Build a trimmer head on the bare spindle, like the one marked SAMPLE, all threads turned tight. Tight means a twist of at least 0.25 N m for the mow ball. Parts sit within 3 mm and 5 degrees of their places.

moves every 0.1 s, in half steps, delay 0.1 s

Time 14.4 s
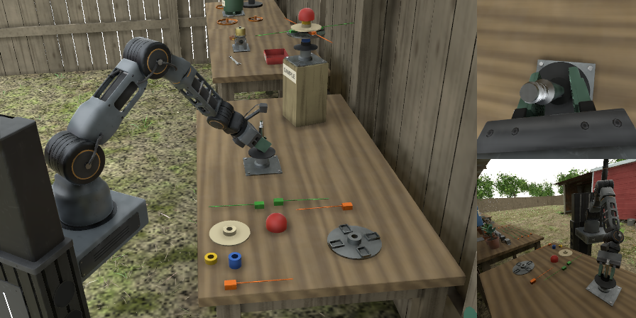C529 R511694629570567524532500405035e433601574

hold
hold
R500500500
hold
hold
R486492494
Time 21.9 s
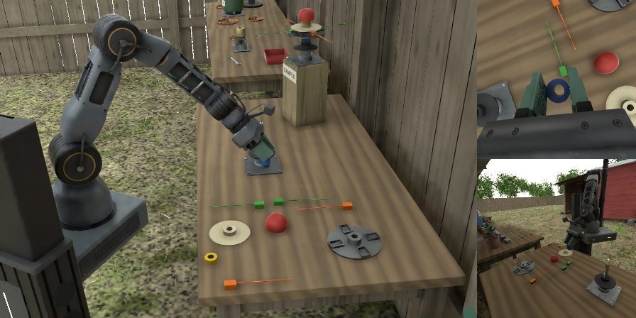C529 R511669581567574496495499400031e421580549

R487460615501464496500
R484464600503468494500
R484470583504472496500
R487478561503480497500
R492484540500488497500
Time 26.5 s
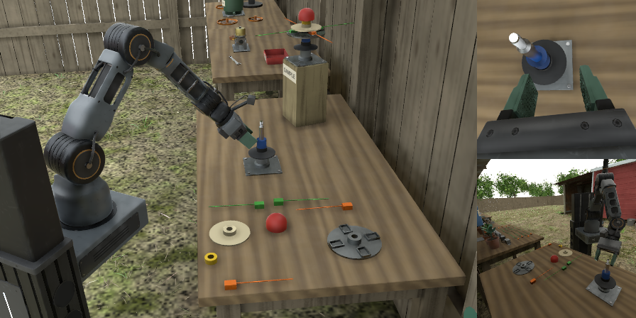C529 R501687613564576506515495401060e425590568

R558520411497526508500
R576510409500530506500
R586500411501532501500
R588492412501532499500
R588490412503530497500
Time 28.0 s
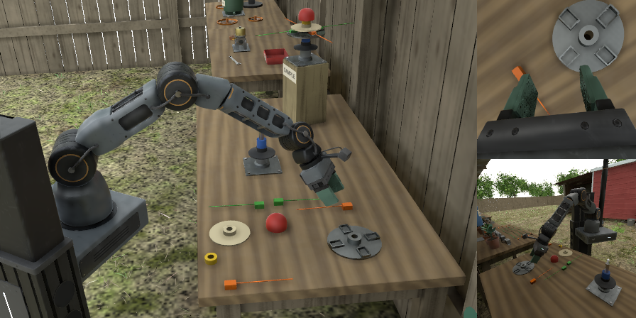C529 R558692534551583478462499407060e457611539

R534508415503504500500
R524502436
R516500456500504500500
R508498480
hold
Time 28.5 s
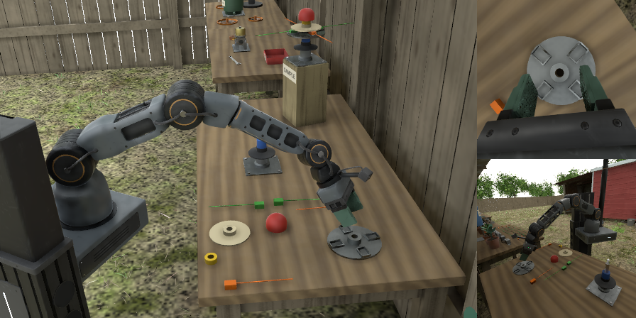C529 R563693521551583477460500409060e461617531

R500498500
R500500500
R501502499
R504512499500498500500
R510526499500496500497
R514542497500496500500
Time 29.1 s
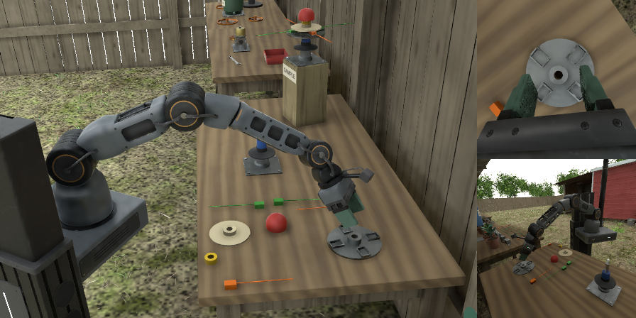C529 R564695521551583478461500408060e462620531

R516550496500496500500
R511546497
R507538499501498499500
R504528499
R503520497
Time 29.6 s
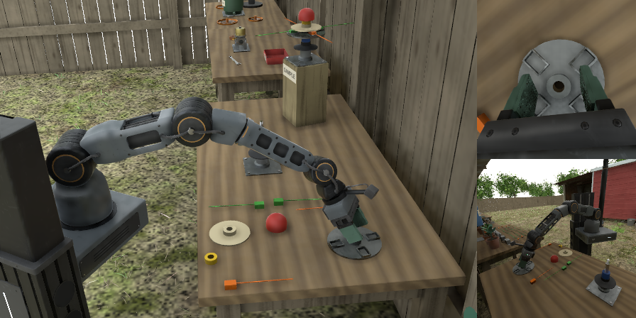C529 R567706520552583480463500407057e465629530

R503510500500500500492
hold
hold
R500500500500500500460
R500500500500500500460
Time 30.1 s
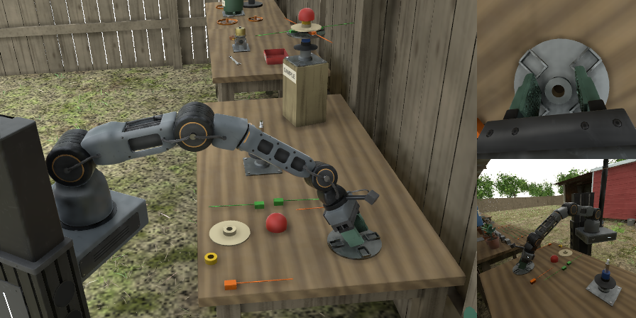C529 R568708520552583480463500407040e465631530

R499500499500500500460
hold
hold
hold
R500480500
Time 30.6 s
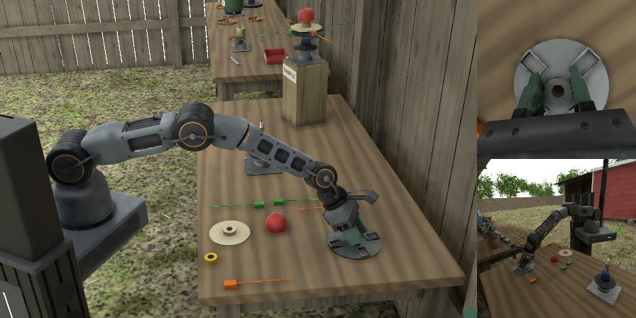C529 R567708520552583480463500407035e465630530

R501460501
R500444506
R499440516
R494448537501504501500
R489464562500506503500
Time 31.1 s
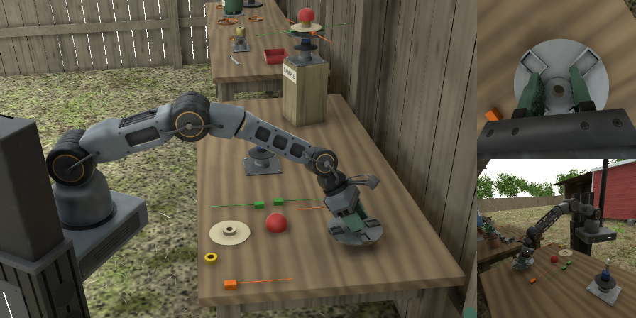C529 R567696524551583480462501407035e463623532

R483476588500506503500
R479476606500506503500
R472468613499508501500
R467460612500508500500
R463452607500506500500
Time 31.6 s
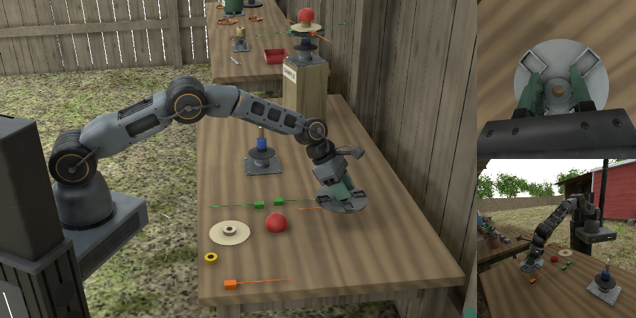C529 R559687554548584476455500410035e459616546

R459448603500506500500
R456444603500508500500
R452444602500508500500
R448444598500506500500
R443446596500506500500
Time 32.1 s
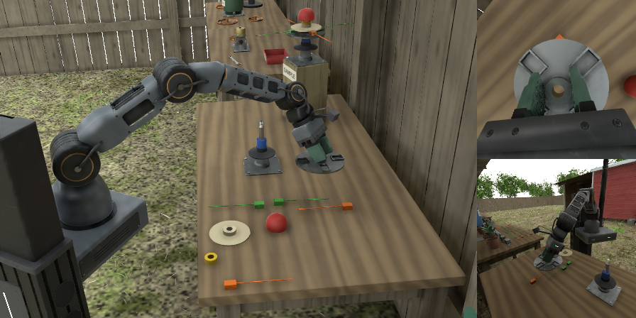C529 R546672581547584472450500414035e450609558

R438450596501508499500
R435452596501506499500
R431458595501506499500
R429466593
R425478595500502500500
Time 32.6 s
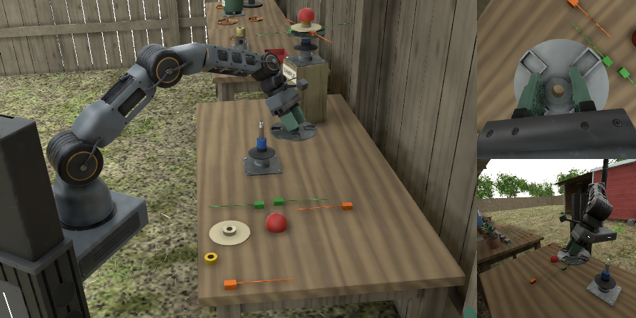C529 R530662604547583471445501416035e440603569

R422488592
R429498582
R441506568499498499500
R455512548
R467510533500498500500
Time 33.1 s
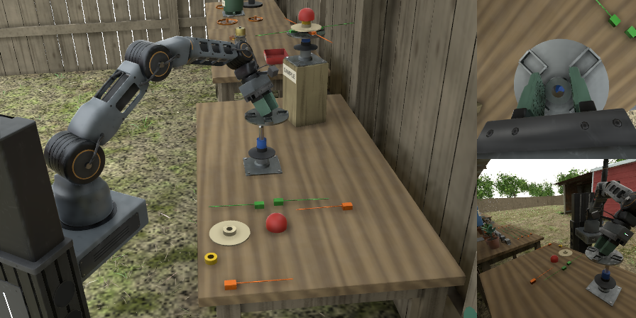C529 R512662624548583470446501416035e433604578

R484504516
hold
R500500500
hold
R500500500
R500510500
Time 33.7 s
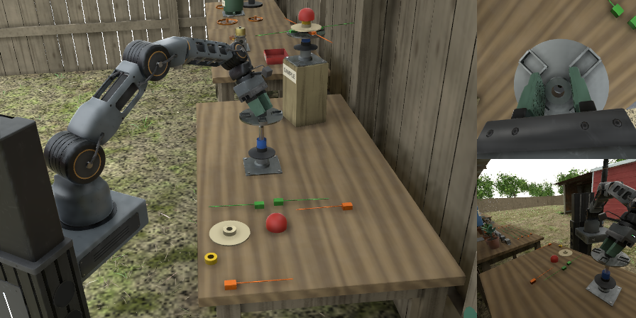C529 R510663626547583471446501416035e432604579

R501520499499500501500
R501522499
R500518500
R499518499
R499518499
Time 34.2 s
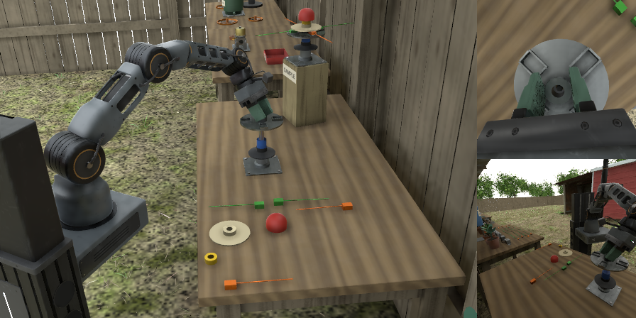C529 R511668626547583470446500416035e433606580

R500518500
R500518500
R500522500
R499528499
R500536500
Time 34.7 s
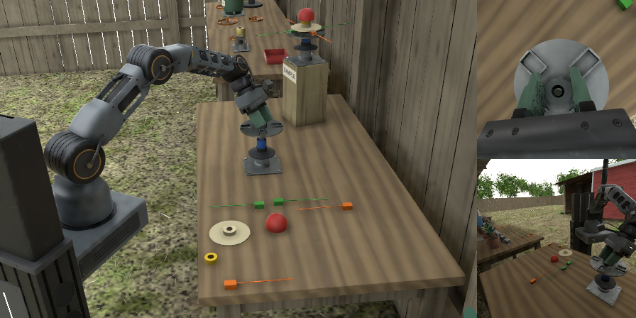C529 R511675626547583470446500416035e434608580

R500540500
R499534501
R499524499500500500514
R499512499
hold
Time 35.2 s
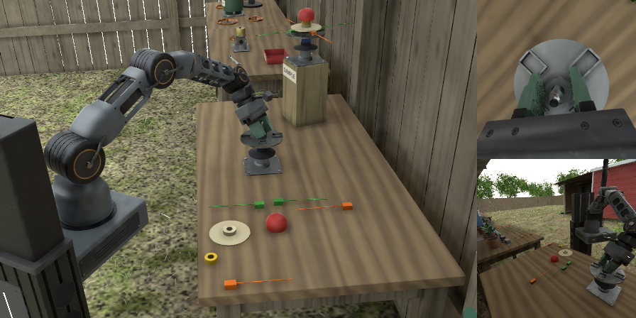C529 R511683626547583470446500416035e435611582

hold
hold
hold
hold
hold
R496484504
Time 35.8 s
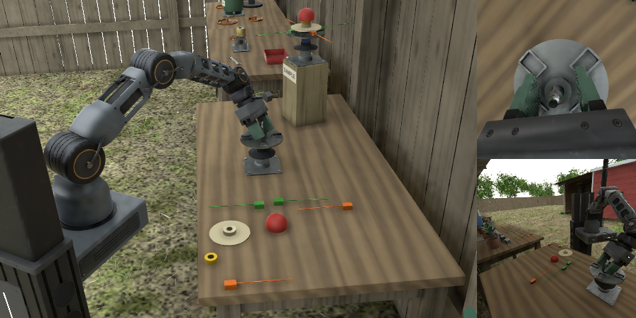C529 R510683626547583470446500416049e435611582

R490468507500500500503
R486454508
R487452507501498501505
R503462500501494501500
R520478486503490500505
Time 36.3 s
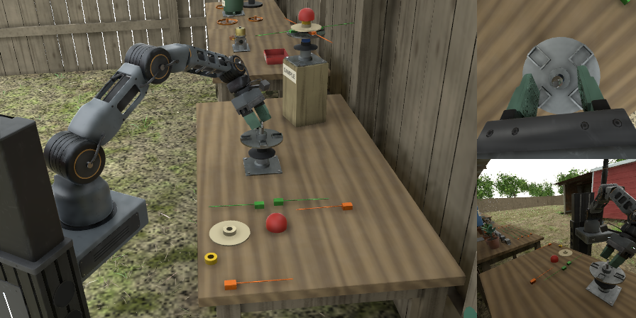C529 R509672627548583472449501414058e432606580

R541494467504484501500
R551508452504478504500
R549522434501470507500
R540532421501466510500
R524534414501466510500
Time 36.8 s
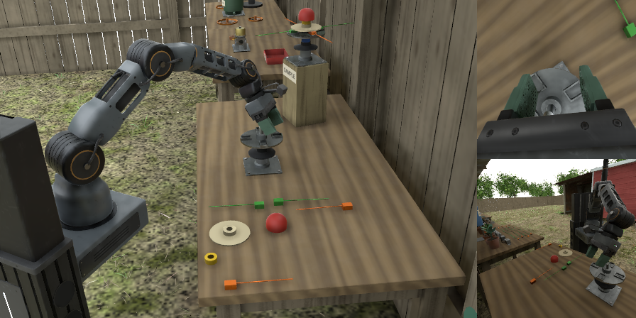C529 R520676613548586485469500405059e436600570

R510534411501468510500
R500536407500472508500
R494538404500476508500
R490540400501480507500
R487540400501482507500
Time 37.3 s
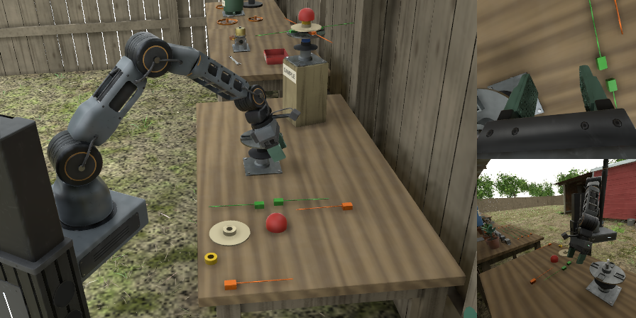C529 R520686587543590497493500400059e438593556

R484538411500486506500
R483532426500490503500
R486524446500492503500
R490516465
R494508483500498500500
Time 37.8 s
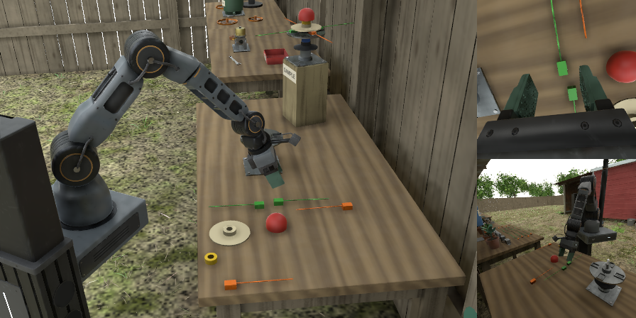C529 R517694569540592501503500400059e438591548

hold
hold
hold
R506514500
R510528501499500501494
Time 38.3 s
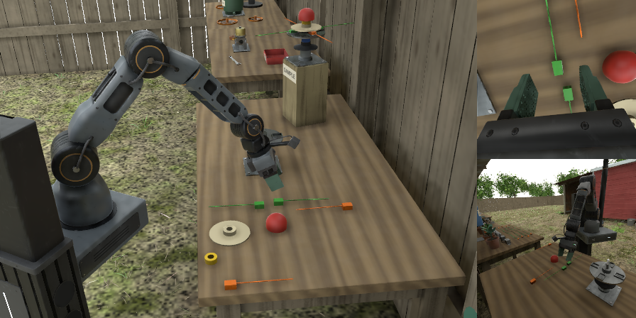C529 R517696569540591501503500400059e439591548

R517544503
R518550504500498500482
R514548503
R510538501500500500472
R506528500
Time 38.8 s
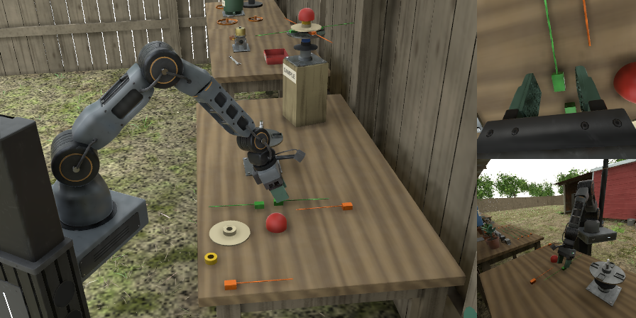C529 R521707570540592501504500400041e446599550

R503520500
hold
R500502500
hold
R500500500500500500469
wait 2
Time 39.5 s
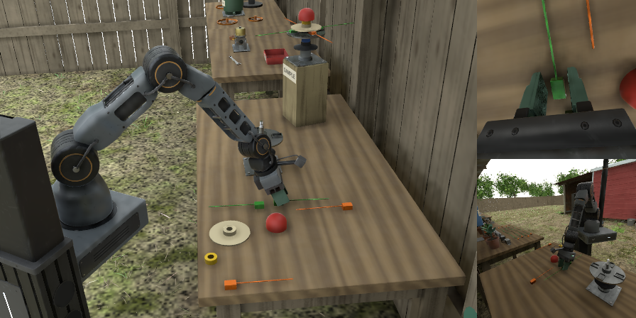C529 R521709570540592501504500400030e448601551

hold
hold
hold
hold
hold
R500482500
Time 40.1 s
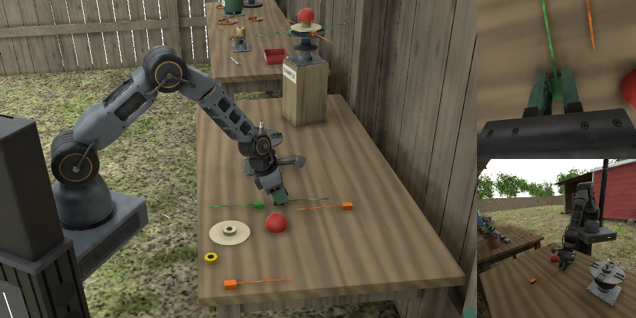C529 R521709570540592501504500400017e448601551

R500464500
R500448500
R500448500
R503460508
R506478520
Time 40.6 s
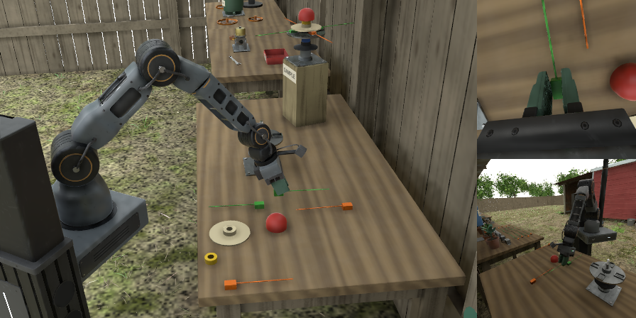C529 R521699570540592501504500400017e443595549

R511490540
R514494557
R517486571
R517468579
R514448588
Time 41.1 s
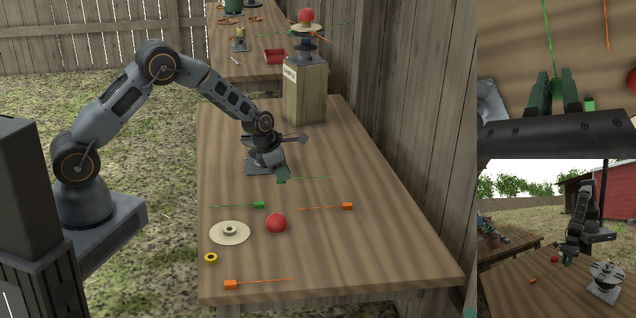C529 R525694584540592501504500400017e443598556

R511434593
R509434596501498499500
R504442595
R500458588501498499500
R497472582
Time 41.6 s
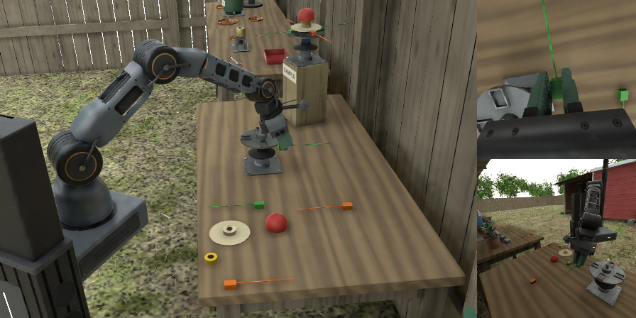C529 R527679609540591502505500400017e441602566

R492488576500496500500
R490498572
R489502559500496500500
R492502542500496500500
R496502521
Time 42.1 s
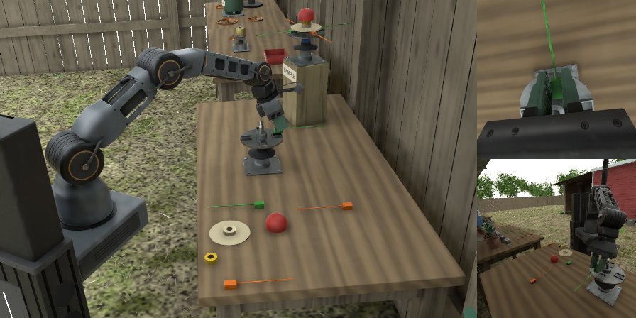C529 R524676628540591503508500400017e441609574

hold
hold
hold
R499508499
R499518499499500501500
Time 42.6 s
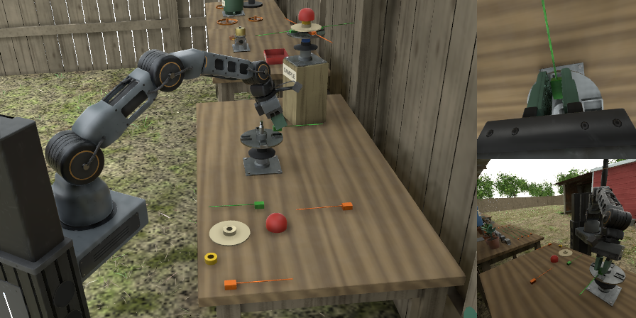C529 R524678629540591503508500400017e441610574

R497520500
R500516500
R500514500
R500512500500500500511
R500508500
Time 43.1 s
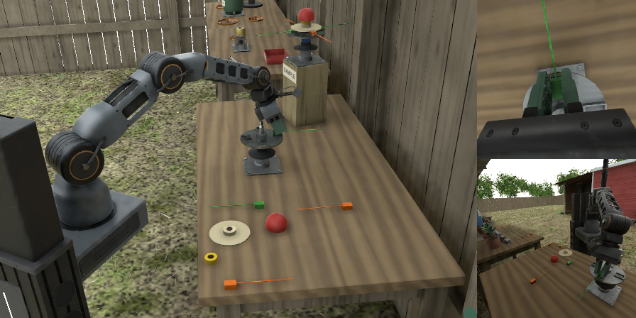C529 R524682629540592503508499400017e442612575

hold
hold
hold
hold
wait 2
R494484500500500500503
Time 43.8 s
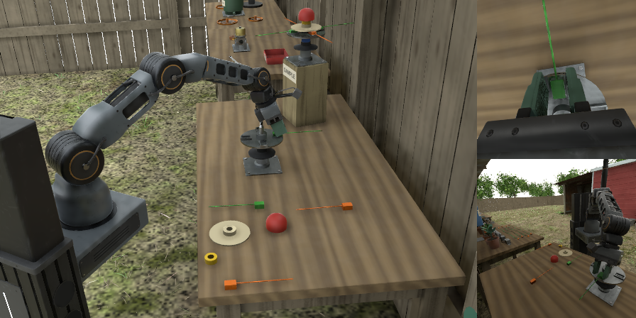C529 R524682629540592503508499400028e442612575

R493470499500500500509
R496464493
R506472486501498499521
R523488472
R540504458501498496525
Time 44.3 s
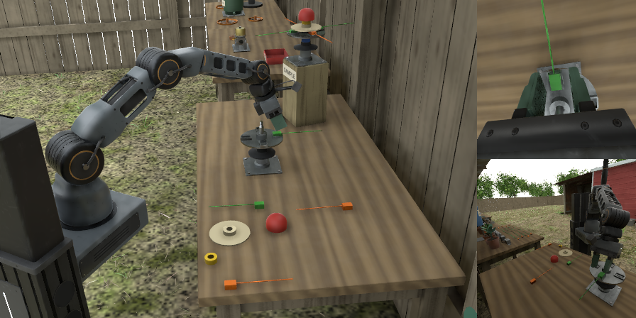C529 R526675624541591504509500400048e441607572

R557520443503498494500
R564526431504498493500
R569528419504498493500
R569528414503500492500
R566530408503500489500
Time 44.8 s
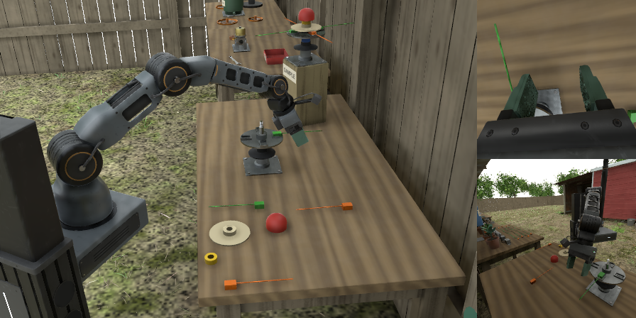C529 R542682606546589507511502401060e449611564

R564528405503500489500
R559526401501500490500
R555526400500500489500
R551524398499502487500
R545522398499502487500
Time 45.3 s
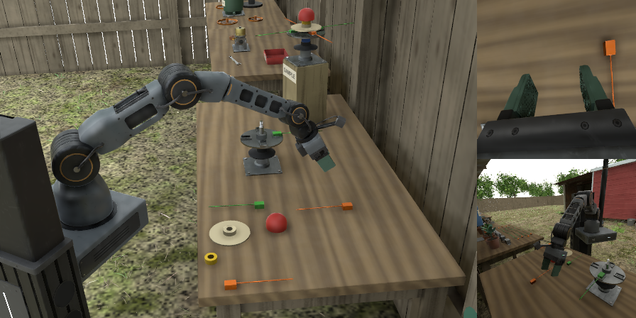C529 R557689580555583508511502401060e456615552

R538520408497502489500
R528516421499502490500
R518510442499502493500
R511508460499502496500
R506504480
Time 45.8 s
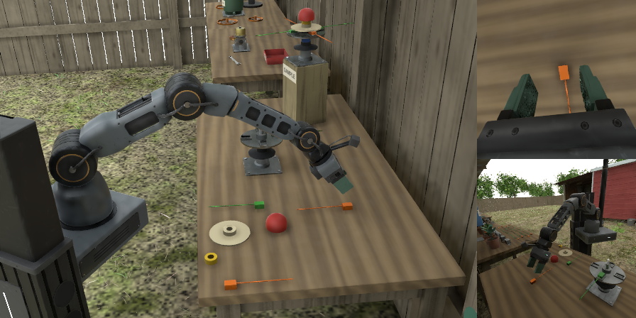C529 R565693560561579506509500400060e459617544

hold
hold
hold
R506512503
R513526504499498499493
R518542507
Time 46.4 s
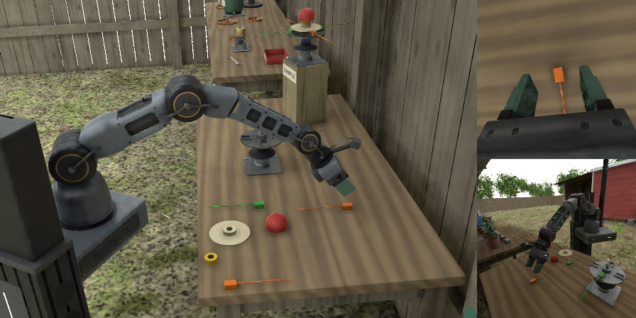C529 R566695561561579506509500400060e461620544

R520548506500498500482
R516546504
R510536501501500499477
R506526500
R503520500
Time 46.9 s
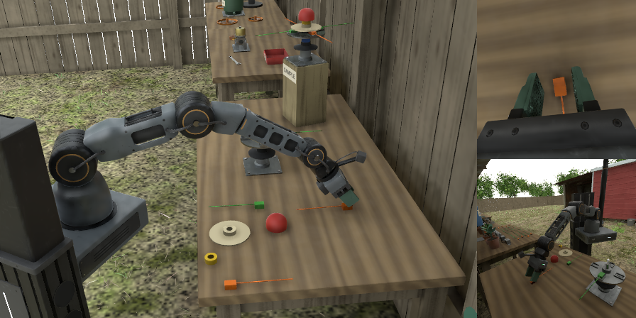C529 R570706562562579506510500401032e464631544

hold
R501502501
hold
R500500500499498501469
hold
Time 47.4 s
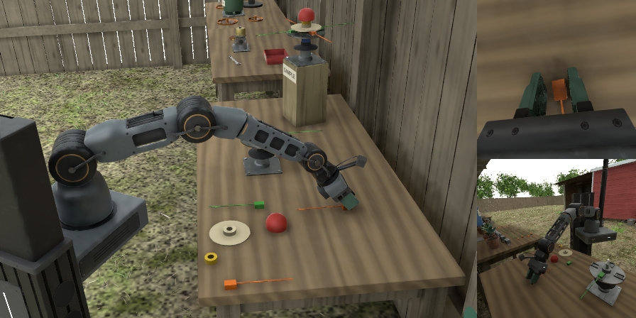C529 R570708562562578506510500401032e464632544

R500500500500500500500
hold
hold
hold
hold
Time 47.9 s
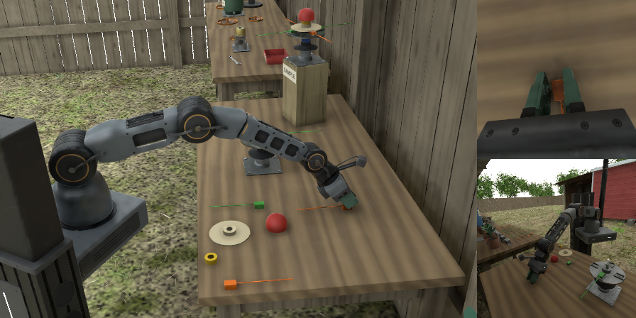C529 R570708562561579506511500401017e464632544

hold
hold
hold
R500484500
R500464500
R499450501
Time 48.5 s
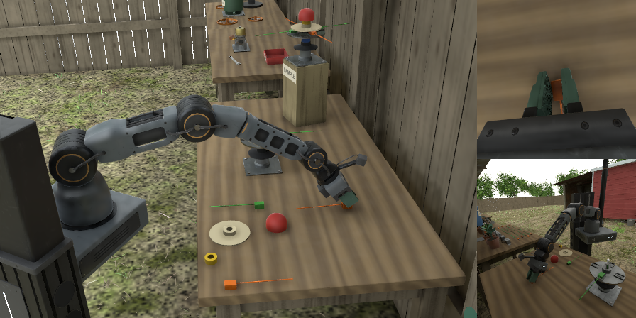C529 R570703562562578506511500401017e464630544

R496450504499500499500
R489468514494498497500
R482490524490494493500
R477512537489486489500
R473520550490478484500
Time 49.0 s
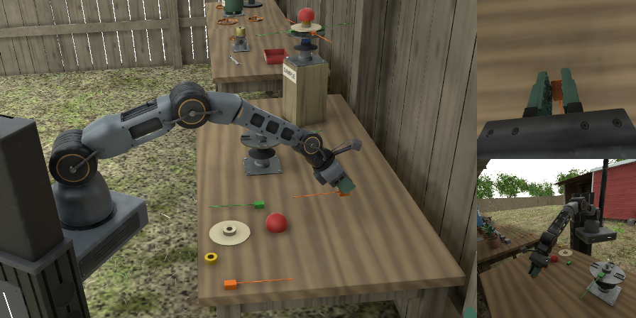C529 R567698567565576505516493402017e461622547

R469514565494468480500
R467500572499460479500
R469488565501460484500
R472482554504466490500
R473480550506468494500
